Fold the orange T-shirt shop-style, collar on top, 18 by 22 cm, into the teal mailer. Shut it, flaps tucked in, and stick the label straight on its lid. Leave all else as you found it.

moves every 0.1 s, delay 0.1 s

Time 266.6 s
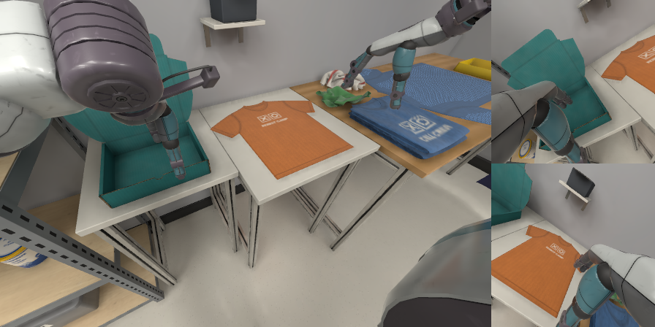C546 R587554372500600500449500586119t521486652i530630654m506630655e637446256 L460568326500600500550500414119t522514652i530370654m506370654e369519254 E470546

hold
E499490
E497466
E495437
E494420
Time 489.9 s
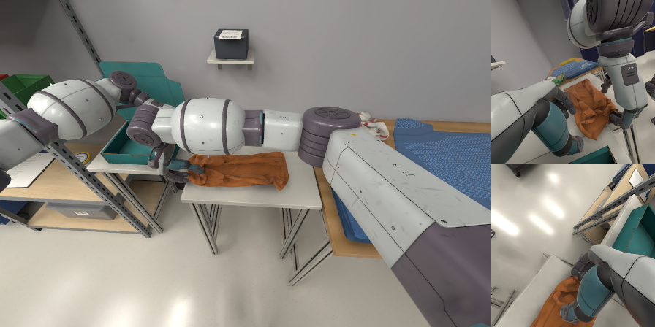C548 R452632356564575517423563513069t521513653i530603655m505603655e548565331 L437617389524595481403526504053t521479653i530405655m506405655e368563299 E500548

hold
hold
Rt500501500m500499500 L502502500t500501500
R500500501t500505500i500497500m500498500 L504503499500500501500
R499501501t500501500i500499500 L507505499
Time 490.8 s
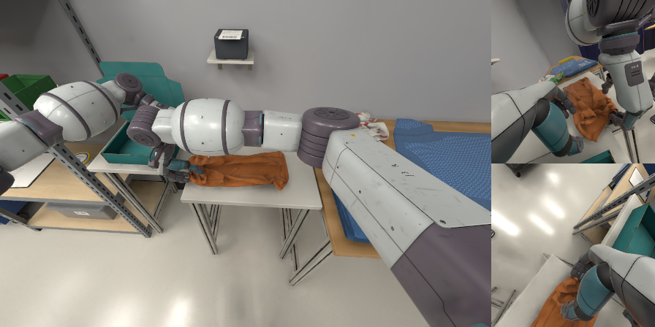C548 R452633356564575516424563513061t522517653i530599655m506598655e548565331 L440620389522596481403523504054t521479653i530405655m505404655e369564300 E500548

R497502500t500505500i500495500m500494500 L514512498501500502500
R496503500i500494500m500494500 L512512498501500502500e503500502
R496503500t500505500i500494500m500495500 L511512498500500502500
R496503501i500494500m500495500 L509510498
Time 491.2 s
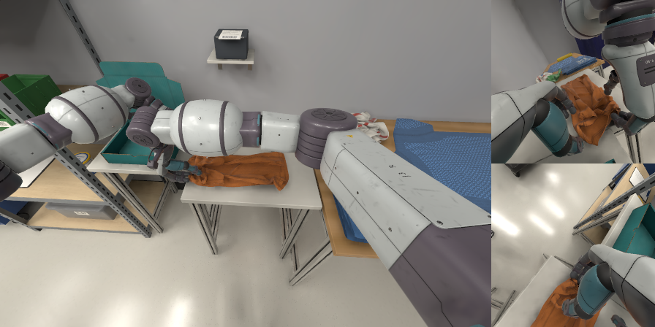C548 R451634356564575516424563513048t522522653i530592655m506590655e546566330 L446625388519596481402520504055t521479653i530404655m505404655e371565301 E500548

R497504500t499505500i500494500m500495500 L506510498500501501500
R496503501t499505500i500494500m500496500 L503508499
R496503501t500506500i500494500m500496500 L502507500
R496503501t500505500i500495500m500496500 L501507500
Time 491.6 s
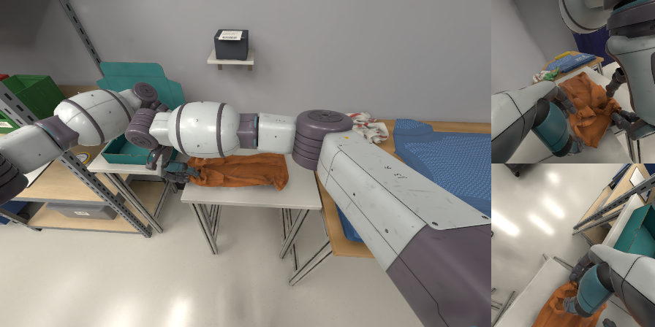C549 R449636357564575516424563513036t521528654i530585655m506584655e544567330 L448629387517597481402519505055t521479653i530404655m505404655e372567302 E500548

R496503500t500505500i500495500m500495500 L501507500
R497503500t500505500i500496500m500495500 L501507500
R497503500t500505500i500495500m500495500 L501507500
R497502501t500506500i500495500m500496500 L500507500
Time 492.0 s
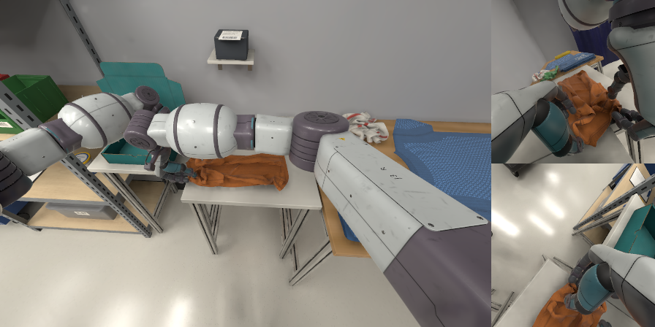C548 R448637357565575516424563513024t521534654i530579655m506579655e543567330 L449632387517597481402519505055t521479653i530404655m505404655e373568302 E500548

R497502501t500506500i500495500m500495500 L500507499
R498502500t500506500i500496500m500495500 L500507499
R498501500t500506500i500495500m500495500 L501506500
Rt500506499i500493499m500494499 L501505500
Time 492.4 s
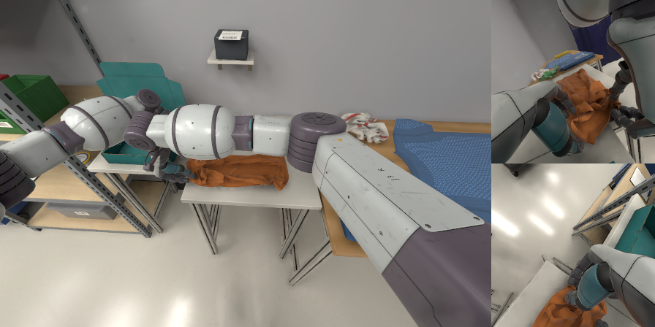C548 R447638357564575516424563513011t522541654i530573655m506573655e542568329 L449635387517597481402519505055t521479653i530404655m505404655e374570302 E500548

R499500501t500506499i500493499m500494499 L501504500
Rt500505500i500494500m500494500 L500504500
Ri500495500m500495500 L500503500
Rt500505500i500493499m500495500 L500502500
